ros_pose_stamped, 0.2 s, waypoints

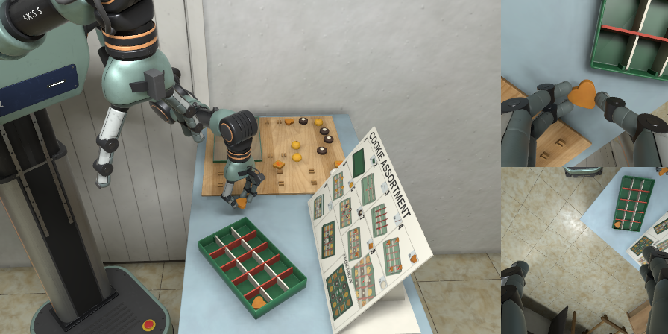R 623 -11 1379, 0 0 -100, 0 100 0, 126, tips 0 -75 146, 12 74 147, -12 74 147. L 424 342 923, 0 0 -100, -4 -100 0, 25, tips 0 20 145, 12 -22 147, -12 -20 146. Base. Camera 1062 -258 1741, -55 55 -63, 71 70 0
right_pose: {position: {x: 0.6234, y: -0.0112, z: 1.3789}, orientation: {x: 0.000, y: -1.000, z: 0.001, w: 0.001}}
right_gripper: {position: 0.1261}
right_thumb: {thumb_x: 0.0000, thumb_y: -0.0749, thumb_z: 0.1456}
right_index: {index_x: 0.0115, index_y: 0.0736, index_z: 0.1467}
right_middle: {middle_x: -0.0115, middle_y: 0.0736, middle_z: 0.1467}
left_pose: {position: {x: 0.4235, y: 0.3419, z: 0.9228}, orientation: {x: 1.000, y: -0.020, z: 0.000, w: 0.001}}
left_gripper: {position: 0.0245}
left_thumb: {thumb_x: 0.0000, thumb_y: 0.0203, thumb_z: 0.1453}
left_index: {index_x: 0.0115, index_y: -0.0224, index_z: 0.1466}
left_middle: {middle_x: -0.0115, middle_y: -0.0202, middle_z: 0.1461}
base: {forward: 0.0000, left: 0.0000, turn_left: 0.000}

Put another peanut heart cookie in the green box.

right_pose: {position: {x: 0.6226, y: -0.0114, z: 1.3785}, orientation: {x: 0.000, y: -1.000, z: 0.000, w: 0.001}}
left_pose: {position: {x: 0.4560, y: 0.2104, z: 0.9143}, orientation: {x: 0.946, y: 0.324, z: 0.000, w: 0.001}}
left_gripper: {position: 0.0106}
left_thumb: {thumb_x: 0.0000, thumb_y: 0.0170, thumb_z: 0.1447}
left_index: {index_x: 0.0115, index_y: -0.0190, index_z: 0.1458}
left_middle: {middle_x: -0.0115, middle_y: -0.0186, middle_z: 0.1455}
base: {forward: 0.0001, left: 0.0005, turn_left: 0.000}
